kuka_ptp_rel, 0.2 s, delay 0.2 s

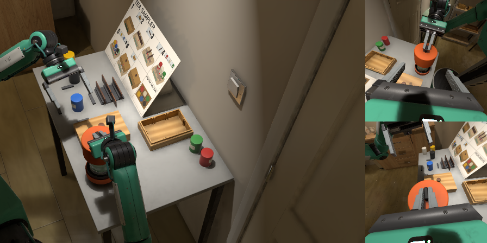R joints 40 20 -37 123 -116 77 -7, 499 42 217, 20 81 -54, 97 -24 0, 11. L joints 43 45 -21 112 -70 89 -41, 509 185 272, -8 -82 -57, -100 10 0, 110. Torso joints 628. Camera 2 -720 1418, 48 41 -78, 72 -69 9

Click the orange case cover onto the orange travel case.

R: GRIP(0.0)
